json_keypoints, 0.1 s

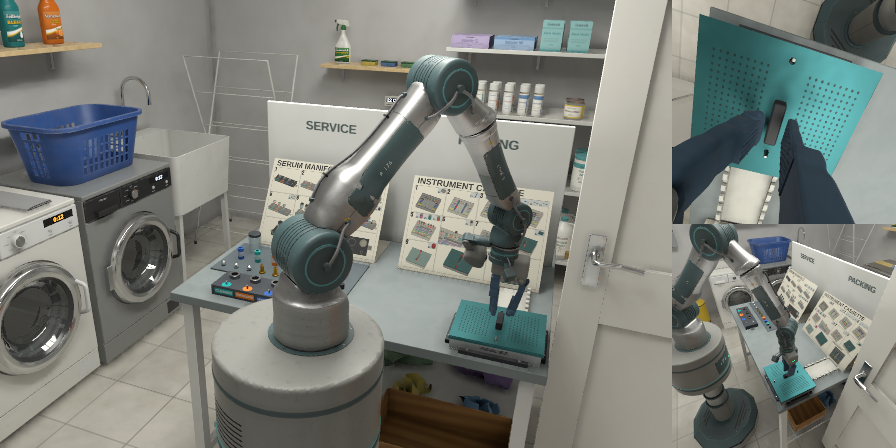R 529 -75 84, 1 1 -100, -53 85 0, 22. Base. Camera -521 -818 786, 56 75 -37, 81 -59 2
{"arm": {"points": [528.1, -76.0, 203.7, 540.6, -93.1, 83.7, 518.0, -57.2, 83.8]}, "base": [0.0, 0.0, 0.000]}

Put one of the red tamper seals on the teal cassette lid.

{"arm": {"points": [502.0, -72.2, 228.0, 511.4, -90.8, 107.9, 493.7, -52.2, 108.0]}, "base": [0.2, -0.1, 0.000]}
